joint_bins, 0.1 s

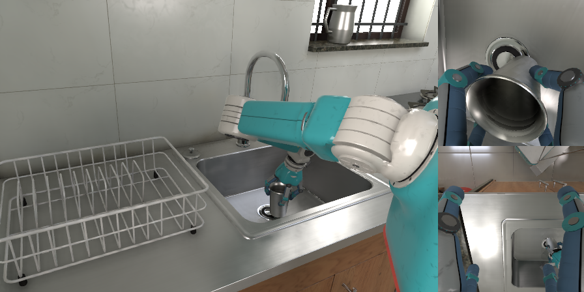R joints 94 13 -51 79 86 -112 -7, 417 41 418, 0 0 -100, 0 100 0, 126, tips 0 -73 123, 72 0 123, 0 72 123, -72 0 123. L joints 53 64 -75 90 -119 68 -29, 479 426 91, 13 22 -97, 27 -95 -18, 60, tips 0 36 123, 36 0 123, 0 -37 122, -37 0 123. Torso joints 426. Camera -469 367 686, 87 25 -42, 30 -95 4

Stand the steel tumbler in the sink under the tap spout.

128 128 128 128 128 128 128 255 128 128 128 128 128 128 128 128 128 128 128 128 130 124 129 115 131 126 119 91 128 128 128 128 128 128 128 128 128 128 128 128 128
